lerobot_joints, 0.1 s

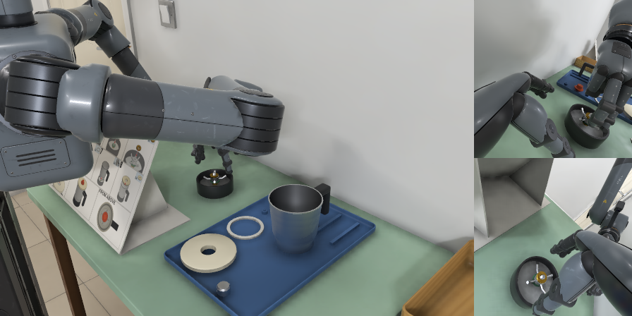R joints 73 27 -80 98 99 -52 -42, 420 144 84, 0 -1 -100, -46 89 -1, 90, tips 17 -6 123, 28 98 126, 6 104 124, -13 40 66. L joints 56 84 -112 98 28 46 92, 455 246 67, -27 -79 -55, -92 38 -9, 96, tips 17 13 122, 29 -106 123, 6 -107 125, -13 -40 67. Torso joints 674. Base. Camera 140 -845 618, 29 84 -45, 94 -35 -4
{"right_j1.pos": 72.7, "right_j2.pos": 27.3, "right_j3.pos": -80.0, "right_j4.pos": 97.8, "right_j5.pos": 99.2, "right_j6.pos": -52.2, "right_j7.pos": -41.9, "right_grip.pos": 94, "right_thumb_x.pos": 16.7, "right_thumb_y.pos": -6.2, "right_thumb_z.pos": 123.4, "right_index_x.pos": 28.2, "right_index_y.pos": 97.9, "right_index_z.pos": 126.0, "right_middle_x.pos": 5.6, "right_middle_y.pos": 103.5, "right_middle_z.pos": 124.2, "right_ring_x.pos": -13.1, "right_ring_y.pos": 39.9, "right_ring_z.pos": 66.4, "left_j1.pos": 56.3, "left_j2.pos": 84.4, "left_j3.pos": -112.1, "left_j4.pos": 97.8, "left_j5.pos": 27.8, "left_j6.pos": 46.3, "left_j7.pos": 91.7, "left_grip.pos": 100, "left_thumb_x.pos": 16.9, "left_thumb_y.pos": 12.9, "left_thumb_z.pos": 121.9, "left_index_x.pos": 29.1, "left_index_y.pos": -106.0, "left_index_z.pos": 123.5, "left_middle_x.pos": 5.6, "left_middle_y.pos": -106.9, "left_middle_z.pos": 124.6, "left_ring_x.pos": -13.1, "left_ring_y.pos": -40.2, "left_ring_z.pos": 66.7, "t1.pos": 674.4, "forward.pos": 0.0, "left.pos": 0.0, "turn_left.pos": 0.0}

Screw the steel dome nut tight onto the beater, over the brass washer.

{"right_j1.pos": 71.6, "right_j2.pos": 31.8, "right_j3.pos": -79.6, "right_j4.pos": 101.8, "right_j5.pos": 99.1, "right_j6.pos": -52.3, "right_j7.pos": -42.1, "right_grip.pos": 71, "right_thumb_x.pos": 16.7, "right_thumb_y.pos": 6.8, "right_thumb_z.pos": 124.1, "right_index_x.pos": 27.2, "right_index_y.pos": 90.9, "right_index_z.pos": 125.0, "right_middle_x.pos": 5.6, "right_middle_y.pos": 90.5, "right_middle_z.pos": 124.2, "right_ring_x.pos": -13.1, "right_ring_y.pos": 39.9, "right_ring_z.pos": 66.5, "left_j1.pos": 56.4, "left_j2.pos": 84.4, "left_j3.pos": -112.1, "left_j4.pos": 97.9, "left_j5.pos": 27.8, "left_j6.pos": 46.2, "left_j7.pos": 91.7, "left_grip.pos": 100, "left_thumb_x.pos": 16.8, "left_thumb_y.pos": 12.6, "left_thumb_z.pos": 122.0, "left_index_x.pos": 29.1, "left_index_y.pos": -105.9, "left_index_z.pos": 123.5, "left_middle_x.pos": 5.6, "left_middle_y.pos": -106.9, "left_middle_z.pos": 124.6, "left_ring_x.pos": -12.9, "left_ring_y.pos": -40.2, "left_ring_z.pos": 66.6, "t1.pos": 674.4, "forward.pos": 0.1, "left.pos": 0.0, "turn_left.pos": 0.0}
